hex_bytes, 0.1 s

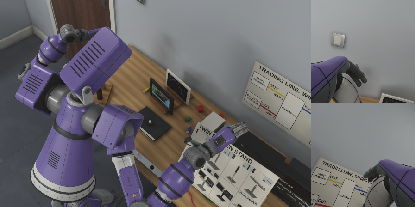R 356 1173 824, 61 57 55, 58 -79 18, 96, tips 15 -12 123, 21 106 124, 4 106 125, -12 107 122. L -189 1163 1351, 72 67 -20, -42 19 -89, 44, tips 15 -18 124, 23 -77 125, 6 -77 125, -10 -41 66. Base. Camera 2320, 2 77 64, 100 -3 0

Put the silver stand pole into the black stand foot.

8008008008008008000008008008008008008008008008008008008007788168277C3740822859800800800800800800800800800800800800800800800
